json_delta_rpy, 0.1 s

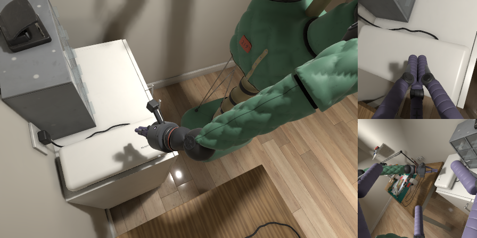R 443 -281 515, 67 74 -7, 71 -67 -23, 102. L 704 145 169, 39 -61 -69, -79 -61 9, 2. Camera 774 385 767, -30 -35 -89, -90 42 14

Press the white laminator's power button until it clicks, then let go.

{"left": {"position": {"x": -5.0, "y": 18.5, "z": -10.4}, "rotation": {"roll": -3.5, "pitch": 1.0, "yaw": 1.1}, "grip": 0.01}}
